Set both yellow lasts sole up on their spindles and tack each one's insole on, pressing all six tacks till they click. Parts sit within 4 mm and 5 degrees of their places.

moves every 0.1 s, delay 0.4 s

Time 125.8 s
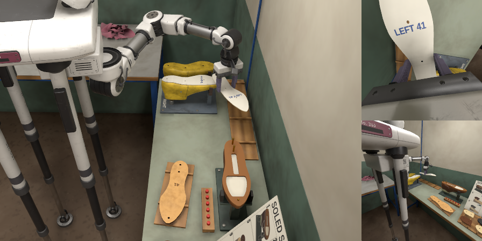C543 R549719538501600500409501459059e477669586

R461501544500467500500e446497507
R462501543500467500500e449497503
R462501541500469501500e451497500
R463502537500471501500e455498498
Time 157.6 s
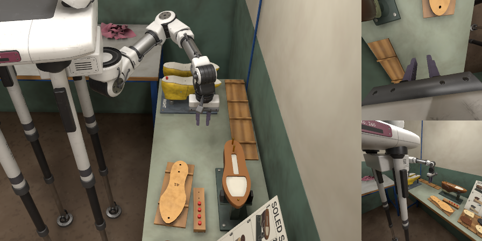C543 R524730490500600500400499503026e490664576

R496515440e532508445
R496516440e528510444
R496516440e523509443
R496515441
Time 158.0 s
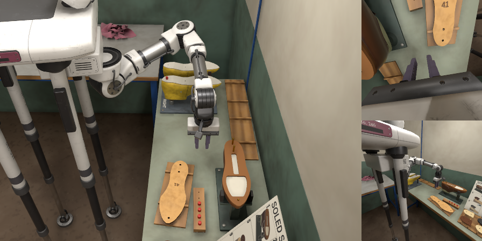C543 R522737465499600501400499503026e508665556

R496515443
R497513450
R497510464e505508466
R499505479e502503481
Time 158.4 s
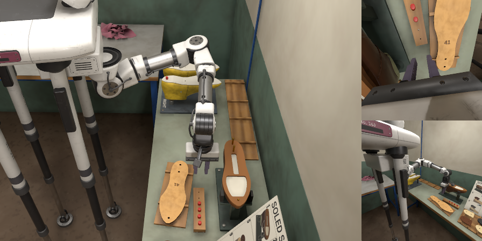C543 R520743440499600501400499503026e520669532

R500502491e500498491
Re500499499
hold
hold
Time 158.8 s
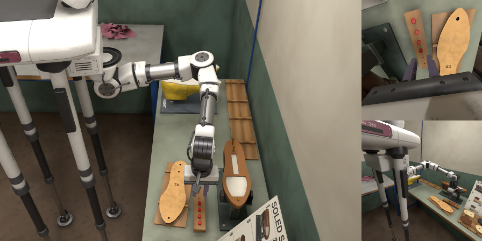C543 R518748422499600501400499503026e524674511

R500504500
R500508500
R500513500
R500516500499500500500
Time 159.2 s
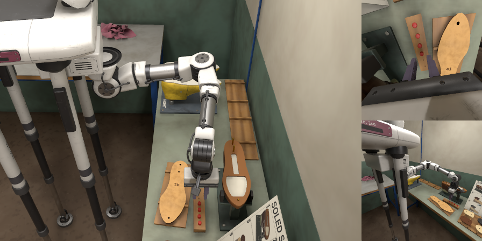C543 R518749421500600500400500503026e524674509

R500517500
R500515500
R500511500
R500507500
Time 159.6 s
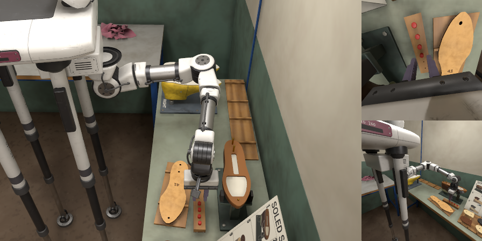C543 R518752421499600500400499503026e524676509

hold
R500501500
R500500500500500500474
hold
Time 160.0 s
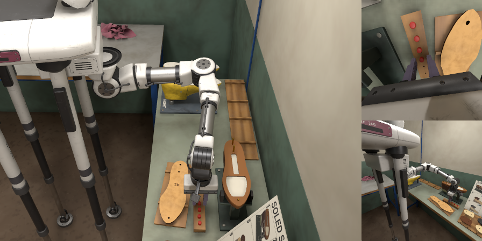C543 R518758421500600500400500503026e524679509

hold
hold
hold
hold
hold
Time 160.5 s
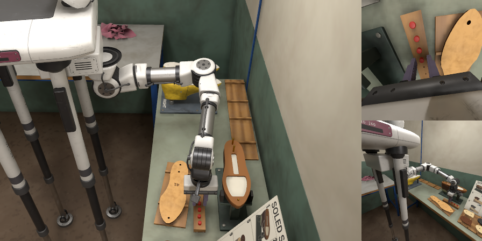C543 R518759421500600500400500503021e524680509

hold
R500496500
R500490500e499491500
R500480500
R500472501
R500469506
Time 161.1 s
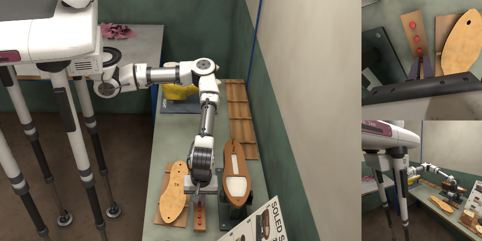C543 R518758421500600500400500503010e524680509

R499470514e496481515
R498475530501500500500
R497480545
R496484557e487487557
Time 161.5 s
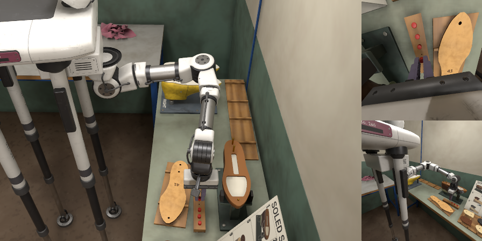C543 R518750421500600499400500503009e524676510

R495484563e481488562
R494484564e475489564
R495486564e470492563
R495486563e465493561
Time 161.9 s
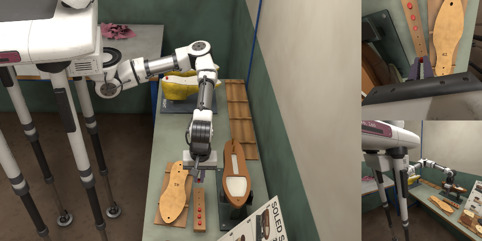C543 R518740435500600500400500503009e522669521

R495486563e460496559
R495485563e454497556
R495485563e449499554
R495485564e444501550
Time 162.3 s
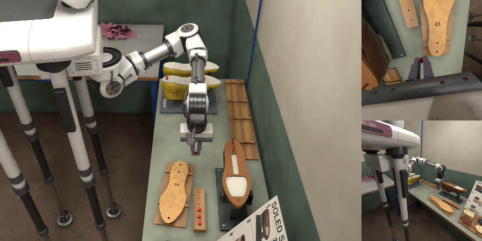C543 R516733461500600499400500503009e512665548

R495485565e439504546
R495485565e437507540
R495485564e438510533
R495486563e439509526
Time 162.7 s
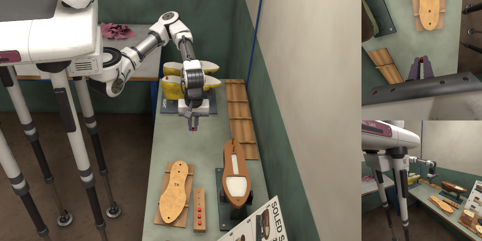C543 R514727487500600499400500503009e494663572

R495487562e442510520
R496490563e445512515
R496494563e448513511
R495497563e454513506
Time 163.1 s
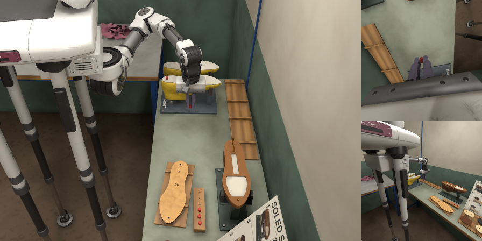C543 R512721513500600499400500503009e469666589

R495499560e458509503
R496502554501500500500e462496499
R497506547e469491497
R498510535
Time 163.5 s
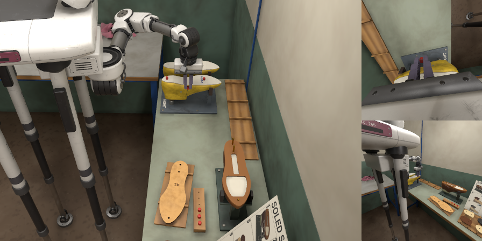C543 R511717539500600499400500503009e445671597

R498513523
R499512512
R500508506
R500504502
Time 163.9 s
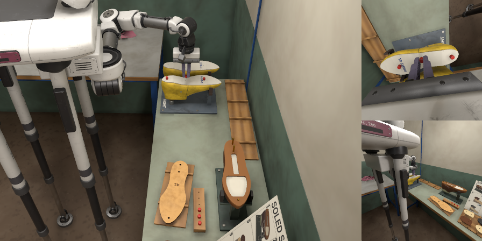C543 R509719561500600500400500503009e429672597

hold
hold
hold
R500501500
